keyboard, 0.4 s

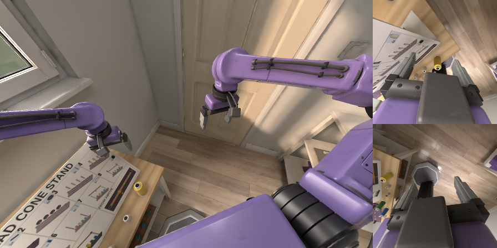R 112 354 317, 0 100 0, 95 0 31, 94. L -291 468 257, 0 100 0, 95 0 31, 94. Base. Camera 695, 0 76 65, 100 0 0

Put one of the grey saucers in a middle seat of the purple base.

L> a26 r28 w7 x18
